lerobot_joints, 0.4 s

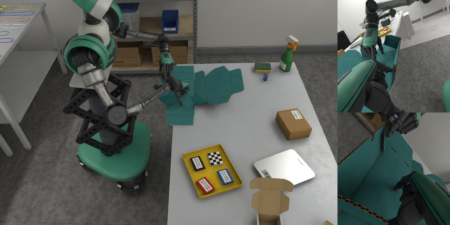R joints 32 33 -38 102 61 -67 -52, 478 -70 767, 22 -1 -98, 9 100 1, 47, tips 14 3 124, 14 86 125, 6 44 72, -10 41 65, -21 39 58. L joints 6 46 -16 116 88 -66 -45, 360 122 786, -14 -31 -94, -35 91 -24, 72, tips 15 12 123, 15 -106 123, 6 -43 75, -10 -40 66, -21 -39 59. Torso joints 226. Base. Camera 534 -1371 1917, -8 71 -70, 100 5 -6
{"right_j1.pos": 32.5, "right_j2.pos": 32.9, "right_j3.pos": -37.7, "right_j4.pos": 102.5, "right_j5.pos": 60.9, "right_j6.pos": -66.7, "right_j7.pos": -52.1, "right_grip.pos": 49, "right_thumb_x.pos": 13.6, "right_thumb_y.pos": 2.7, "right_thumb_z.pos": 124.0, "right_index_x.pos": 14.0, "right_index_y.pos": 85.8, "right_index_z.pos": 125.2, "right_middle_x.pos": 6.4, "right_middle_y.pos": 43.7, "right_middle_z.pos": 72.4, "right_ring_x.pos": -9.6, "right_ring_y.pos": 40.7, "right_ring_z.pos": 64.7, "right_little_x.pos": -20.9, "right_little_y.pos": 39.1, "right_little_z.pos": 58.1, "left_j1.pos": 5.9, "left_j2.pos": 45.5, "left_j3.pos": -16.1, "left_j4.pos": 115.9, "left_j5.pos": 87.6, "left_j6.pos": -65.8, "left_j7.pos": -44.6, "left_grip.pos": 75, "left_thumb_x.pos": 15.4, "left_thumb_y.pos": 12.4, "left_thumb_z.pos": 122.8, "left_index_x.pos": 15.3, "left_index_y.pos": -106.2, "left_index_z.pos": 123.4, "left_middle_x.pos": 5.9, "left_middle_y.pos": -43.5, "left_middle_z.pos": 74.6, "left_ring_x.pos": -9.7, "left_ring_y.pos": -39.8, "left_ring_z.pos": 66.2, "left_little_x.pos": -21.5, "left_little_y.pos": -39.3, "left_little_z.pos": 59.3, "t1.pos": 225.9, "forward.pos": 0.0, "left.pos": 0.0, "turn_left.pos": 0.0}

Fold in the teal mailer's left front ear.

{"right_j1.pos": 32.0, "right_j2.pos": 32.5, "right_j3.pos": -38.0, "right_j4.pos": 100.3, "right_j5.pos": 61.6, "right_j6.pos": -65.7, "right_j7.pos": -54.1, "right_grip.pos": 50, "right_thumb_x.pos": 15.3, "right_thumb_y.pos": 4.7, "right_thumb_z.pos": 124.9, "right_index_x.pos": 15.7, "right_index_y.pos": 88.7, "right_index_z.pos": 125.0, "right_middle_x.pos": 6.4, "right_middle_y.pos": 43.7, "right_middle_z.pos": 72.5, "right_ring_x.pos": -9.7, "right_ring_y.pos": 40.8, "right_ring_z.pos": 64.0, "right_little_x.pos": -21.4, "right_little_y.pos": 39.1, "right_little_z.pos": 57.4, "left_j1.pos": 6.2, "left_j2.pos": 47.3, "left_j3.pos": -11.2, "left_j4.pos": 115.9, "left_j5.pos": 91.8, "left_j6.pos": -66.7, "left_j7.pos": -43.7, "left_grip.pos": 76, "left_thumb_x.pos": 16.1, "left_thumb_y.pos": 13.3, "left_thumb_z.pos": 122.6, "left_index_x.pos": 16.0, "left_index_y.pos": -109.8, "left_index_z.pos": 121.6, "left_middle_x.pos": 5.9, "left_middle_y.pos": -43.5, "left_middle_z.pos": 74.7, "left_ring_x.pos": -9.7, "left_ring_y.pos": -40.3, "left_ring_z.pos": 66.0, "left_little_x.pos": -21.1, "left_little_y.pos": -39.4, "left_little_z.pos": 59.1, "t1.pos": 225.1, "forward.pos": 0.0, "left.pos": 0.0, "turn_left.pos": 0.0}
